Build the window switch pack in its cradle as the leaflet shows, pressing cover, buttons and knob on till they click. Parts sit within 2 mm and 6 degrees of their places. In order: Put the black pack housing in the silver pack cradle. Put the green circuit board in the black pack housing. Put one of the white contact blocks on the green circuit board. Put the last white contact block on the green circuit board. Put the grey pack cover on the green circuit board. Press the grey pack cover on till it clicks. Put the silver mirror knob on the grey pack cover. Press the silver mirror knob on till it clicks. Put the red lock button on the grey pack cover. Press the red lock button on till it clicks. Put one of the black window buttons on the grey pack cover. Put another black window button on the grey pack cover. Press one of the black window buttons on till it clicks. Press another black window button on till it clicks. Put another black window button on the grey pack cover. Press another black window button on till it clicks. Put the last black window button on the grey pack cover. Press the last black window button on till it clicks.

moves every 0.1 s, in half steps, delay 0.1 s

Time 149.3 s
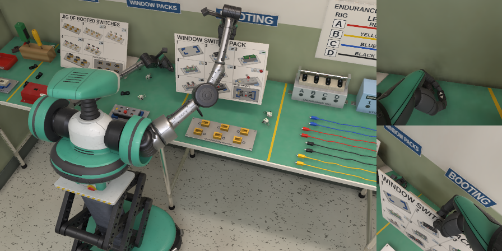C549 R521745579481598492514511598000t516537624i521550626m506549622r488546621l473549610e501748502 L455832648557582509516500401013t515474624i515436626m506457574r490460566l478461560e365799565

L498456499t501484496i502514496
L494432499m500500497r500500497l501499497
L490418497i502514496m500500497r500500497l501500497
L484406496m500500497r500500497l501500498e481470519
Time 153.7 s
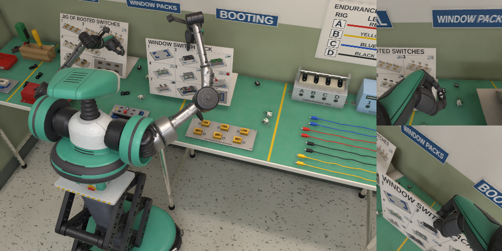C549 R485758592481598492514511598000t516537624i521550626m505548622r488546621l473549610e501759506 L397786628558582502504500400011t516472624i515437626m507455563r490458556l478459551e311799566

R501498498
hold
R497504501
R491510504
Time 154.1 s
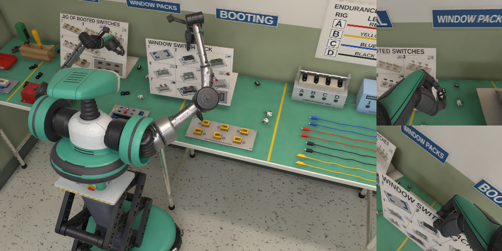C549 R486758592481598492514511598000t516537624i521550626m505548622r488546621l473549610e501760506 L397786628558582502504500400011t516472624i515437626m507455563r490458556l478459551e311799566

R488520505m500494497r500498499
R490526506
R494532506
R501532512e505512496 Lt500486496r500499499
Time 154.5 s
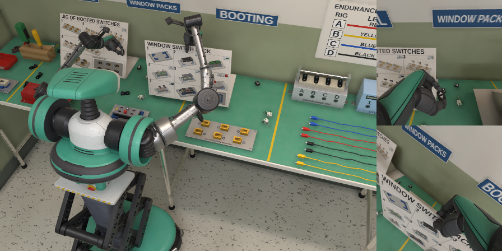C549 R484763594481598492514511598000t516537624i521550626m504548623r487546621l473549610e502763506 L396786628558582502504500400011t516472624i515437626m507455563r490458556l478459551e311799566

R507526522e497504505
R513516536
R512512542
R514514541
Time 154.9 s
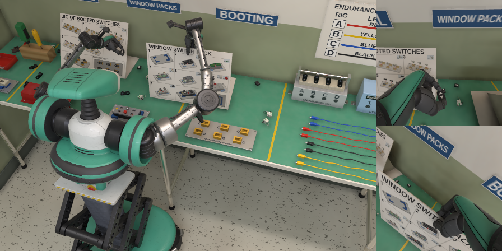C549 R485768599481598492514511598000t516537624i521550625m504548623r487546621l473549610e500763509 L397786628558582502504500400011t515472624i515436626m507455563r490457556l478459551e311799566

R513514539
R514516537
R513516532
R513516527
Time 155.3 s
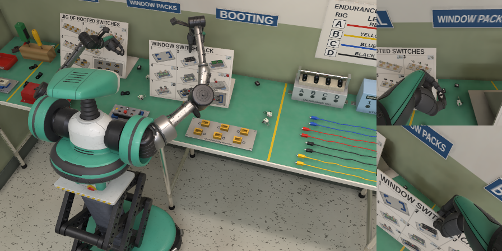C549 R488771608481598491514511598000t516537624i521550626m504549623r487547621l473549610e495762515 L396786628558582502504500400011t515472624i515436626m507455563r490457556l478459551e311799566

R509514521
R509514516
R506510510
hold
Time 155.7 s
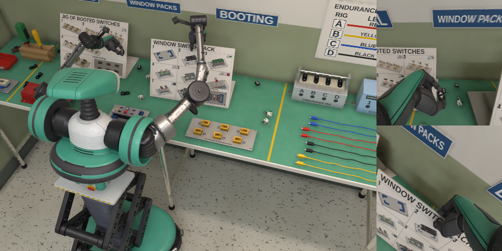C549 R489773612481598491514512598000t516537624i521550626m504549623r487547621l473549610e492762518 L396786628558582502504500400011t515472624i515436626m507455563r490457556l478459551e311799566

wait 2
Rt500516494i499488495m501497498r501499500
R503502499t500499500i500499500m500499500r500499500
R504498500i500501500m500501500r500501500l500501500
R504492502t500499500i499501500m499502500r500502500l500502500
R503476504t499499500i499501500m500503500r500504500l500503500
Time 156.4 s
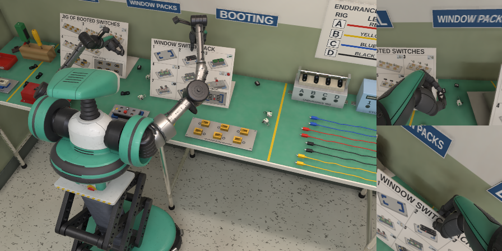C549 R490774613481598491514512598001t517535624i522552626m504550623r487547622l473549610e491761518 L396786628558582502504500400011t515472624i515436626m507455563r490457556l478459551e311799566

R503454506t499498500i499502500m500503500l500504500 Lt502486496
R505438498503500504500t499493500i500514500m500510501r500511500l500510500
R506434485503502511500t499488500i500519498m500515501r500515500l500516500
R508446459507504522500t499484500i500522497m500516501r500518500l500521500
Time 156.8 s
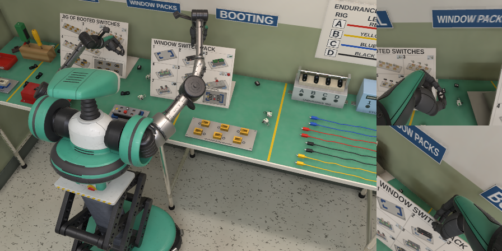C549 R491764613479597492514511598013t516531624i521560626m503557624r487555621l473557610e487754520 L396786628558582502504500400011t515472624i515436626m507455563r490457556l478459551e311799566

R510462435509504530500t500483500i500517499m501517501r500518500l500520500e564524443
R511476420509504534500t500484500i500514501m501518501r500519500l500516500e576540429
R509480414510502537500t500491500i500508501l501510500e570546424
R507484411510502537500m500508500r500509500l500506499
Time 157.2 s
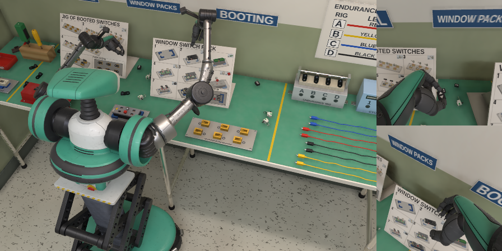C549 R492756600459591500515507599055t515511624i521583625m504579625r487579622l472581610e501761507 L397786628558582502504500400011t515472624i515436626m507455563r490457556l478459551e311799566

R505486405510504537500l500504499
R505488401510504537500
R506488399510502537500l500502500
R506488399508502536500
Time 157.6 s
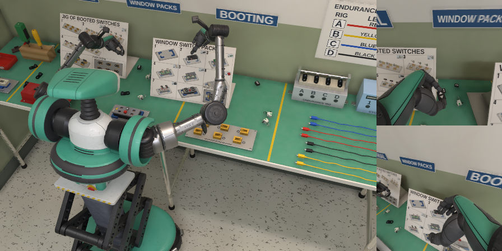C549 R492752581438578508517503599061t515509624i521585625m504584625r487584622l473586609e512772488 L396786628558582502504500400011t515472624i515436626m507455563r490457556l478459551e311799566

R505490401507502533500
R505494410507502529500e514510388
R504494423506500523500e505498396
R502494440502500517500
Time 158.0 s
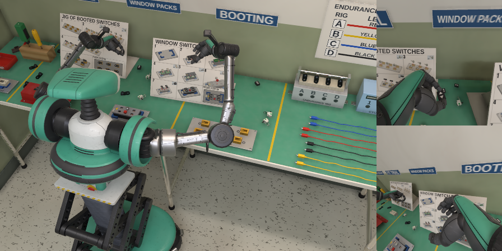C549 R493750562424563515519500598061t515509624i521585625m504584625r487584622l473587609e515775465 L397786628558582502504500400011t515472624i515436626m507455563r490457556l478459551e311799566

R500496457501500512500
R501500478501500507500
R500500491
hold
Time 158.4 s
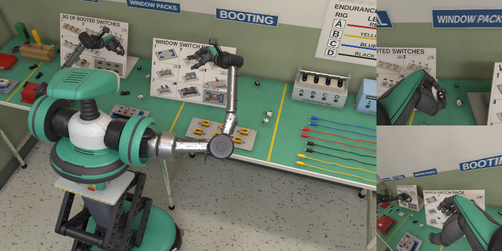C549 R493749555419557516519500598061t515509624i521585625m504584625r487584622l473587609e514773457 L396786628558582502504500400011t515472624i515436626m507455563r490457556l478459551e311799566

hold
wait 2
Rt500498501i499503501m500495499r500499500
Rt500492501i498510501m500479490r501484495l501493501
Rt500485500i496516500m501466472r502463478l504470495
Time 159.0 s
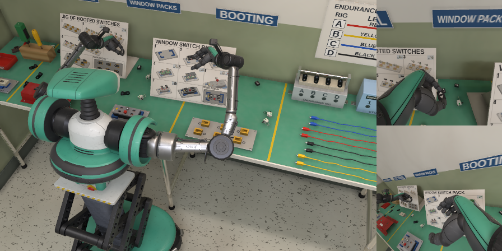C549 R493749554419557515519500598062t515507625i521587626m504581624r487583621l473587609e514773457 L396786628558582502504500400011t515472624i515436626m507455563r490457556l478459551e311799566

Rt500483498i495516498m502467457r502461459l507453473
Rt500487498m502481465r501474457l505462454
Rm501494482r501491470l502483460
Rm501498493r501498489l500499477
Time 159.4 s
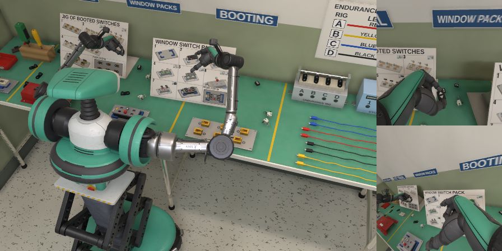C549 R493749554419557515519500598070t515489623i516604624m506544581r489541577l479537574e514773457 L396786628558582502504500400011t515472624i515436626m507455563r490457556l478459551e311799566

Rm500500495l500501495
R504502502t500502501i500497501r500501495l500501496
R523518512500506500500t500508501i500492501
R546536524500514500500t500513501i500488501
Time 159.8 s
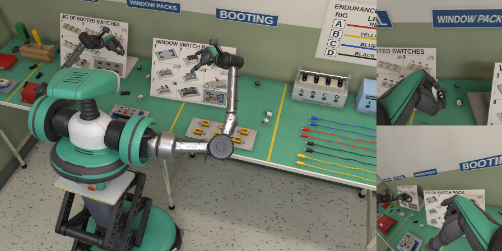C549 R494749555419557515519500598070t515489623i515603625m506544575r490540568l478539561e514773457 L396786628558582502504500400011t515472624i515436626m507455563r490457556l478459551e311799566

R565548532500522500500t500513501i499489500r500500499
R573554537500528500500i500494499
R575558538500532500500i500493499
R575558538500536500500t500503498i500489500
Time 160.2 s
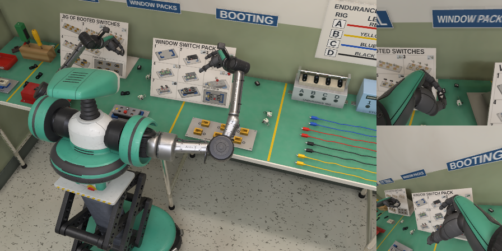C549 R507760562423557528535500594048t515504626i515590626m506544575r490540566l478539559e514774455 L396786628558582502504500400011t515472624i515436626m507455563r490457556l478459551e311799566

R573556537501538498500t500508499i500489500
R572554536501538498500t500510500i500488500
R570552535500538500500t500511500i500495500
R567552536500538500500t500511500i500495500
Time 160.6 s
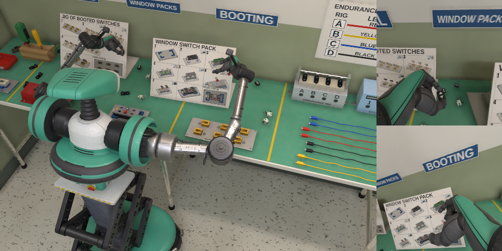C549 R523771571433557547557500582033t515512624i515576626m506544575r490540566l478539559e514775454 L396786628558582502504500400011t515472624i515436626m507455563r490457556l478459551e311799566

R564552536498538499500t500509500i500496500
R563550535499538497500t501505499i501489498m500500499r500500499
R563548535501540498500t500499500i500498500m500500499r500499500
R563548535501538498500t500502500i500497500r500499500
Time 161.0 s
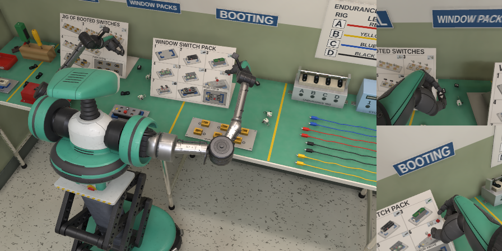C549 R537782579448558563577500564019t515522624i516568625m506544574r490540566l478539559e514778457 L396786628558582502504500400011t515472624i515436626m507455563r490457556l478459551e311799566

R561548535500536500500t501514497i501489497m500500498r500500498l501501499
R557544533500532500500t500502500i500502500m500500501r500501500l501500500 Li502515495
R549536528501526498500i499505501
R538528522501520498500r500500501
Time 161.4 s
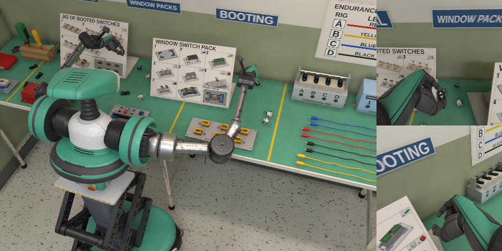C549 R551792586463557573590500544012t515527623i516566624m506544573r490540565l479539559e514782463 L396786628558582502504500400011t515472624i515437626m507455563r490457556l478459551e311799566

R522516514
hold
R502498501500502500500
hold
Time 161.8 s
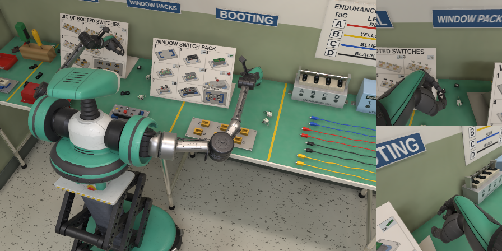C549 R555795588468557576592500539020t515523624i515571626m506544575r490540566l479539559e514784466 L396786628558582502504500400011t515472624i515437625m507455563r490457556l478459551e311799566

hold
B500499500
B501491501
B502478503
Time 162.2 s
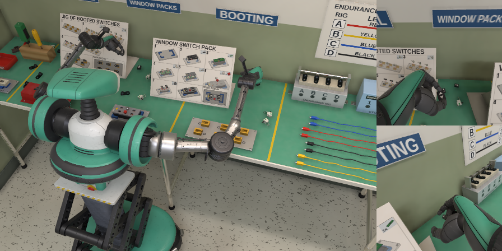C549 R555794589469558576592500538020t515523624i515571626m506544575r490540566l479539559e515784466 L397786628558582502504500400011t515472624i515437625m507455563r490457556l478459551e312799566

B504467505
B504466504
B503476503
hold
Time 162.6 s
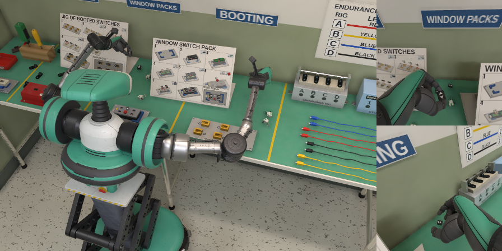C549 R568796587467557575592501539020t515523624i515571626m506544575r490540566l479539559e527784464 L410786624557582503505500400011t515472624i515437625m507455563r490457556l478459551e323799562

hold
hold
hold
hold
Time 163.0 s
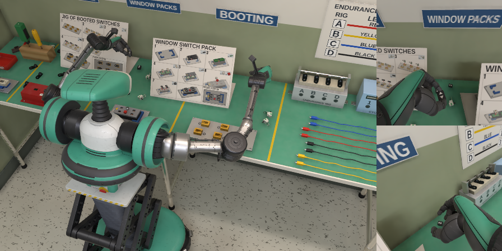C549 R566794588468558575592500539020t515523624i515571626m506544575r490540566l479539559e527784465 L407786625558582503505500400011t515472624i515437625m507455563r490457556l478459551e323799562

hold
hold
hold
hold
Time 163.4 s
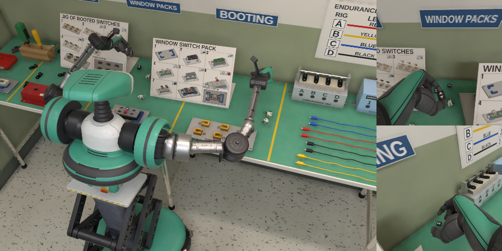C549 R566795588468557575592500539020t515523624i515571626m506544575r490540566l479539559e528784465 L408786625558582503505500400011t515472624i515437625m507455563r490457556l478459551e323799562

hold
R506520519493500496500
R511538540486500493500
R513556557478500491500
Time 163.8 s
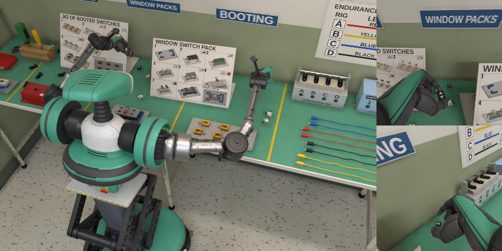C549 R568799591469562572592500540020t515523624i515571626m506544575r490540566l479539559e527786470 L408786625557582503505500400011t515472624i515437625m507455563r490457556l478459551e323799562

R517562561474500489500
R516568560471500487500
R516568556473500486500
R512564545477500488500
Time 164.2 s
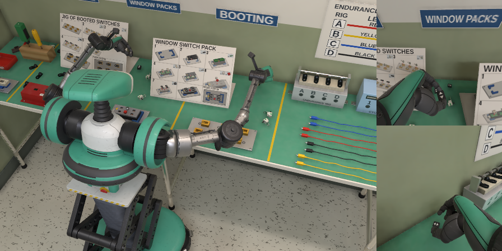C549 R571814603474576559592501540020t515523624i515571626m506544575r490540566l479539559e522788490 L408786625557582503505500400011t515472624i515437625m507455563r490457556l478459551e323799562

R509560534482500491500
R507554522
R505544512
R504530502
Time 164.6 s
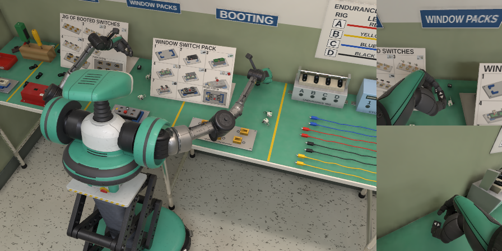C549 R573825608476582553591501540020t515523624i515571626m506544575r490540566l479539559e516789501 L408786625557582503505500400011t515472624i515437625m507455563r490457556l478459551e323799562

R500516500
R500506500
R500502500
hold
